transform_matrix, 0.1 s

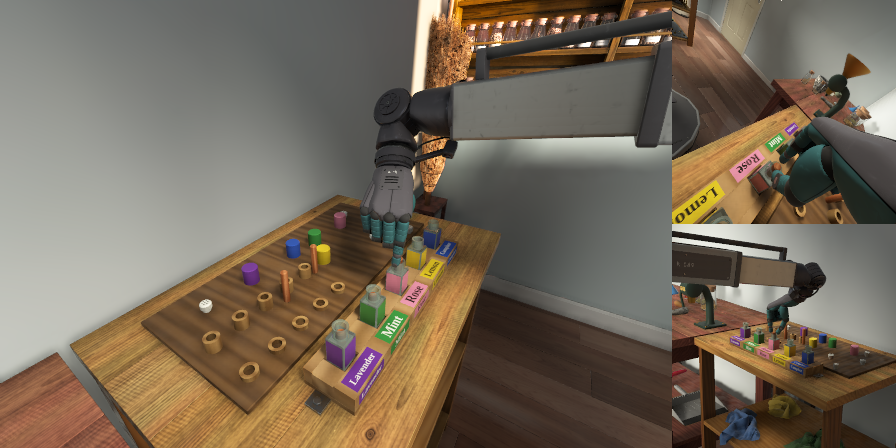R 638 20 97, -5 3 -100, -26 96 5, 0, tips 16 38 121, 15 67 123, 7 33 71, -8 29 65, -18 31 57. Camera 498 428 367, 47 -75 -46, -85 -52 -2
matrix: -0.965 -0.258 -0.053 0.638 -0.260 0.965 0.033 0.020 0.043 0.046 -0.998 0.097; gripper: 0.000; thumb: 0.016 0.038 0.121; index: 0.015 0.067 0.123; middle: 0.007 0.033 0.071; ring: -0.008 0.029 0.065; little: -0.018 0.031 0.057

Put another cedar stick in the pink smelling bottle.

matrix: -0.981 -0.188 -0.050 0.651 -0.190 0.981 0.037 0.029 0.042 0.045 -0.998 0.116; gripper: 0.020; thumb: 0.015 0.020 0.122; index: 0.015 0.075 0.123; middle: 0.007 0.034 0.079; ring: -0.008 0.031 0.075; little: -0.018 0.031 0.065
